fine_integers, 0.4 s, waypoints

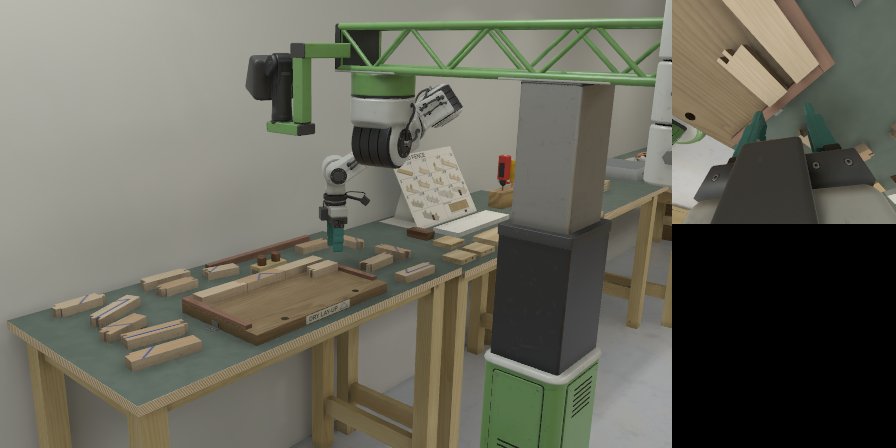R 681 -223 101, 0 0 -100, 85 -53 0, 56. Base. Camera -621 1156 677, 66 -70 -26, -73 -69 1
68098,-22298,10068,27430,15277,-5,5562,0,0,0

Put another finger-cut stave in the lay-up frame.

68331,-26859,9981,30864,5857,-6,5562,25,-20,-1
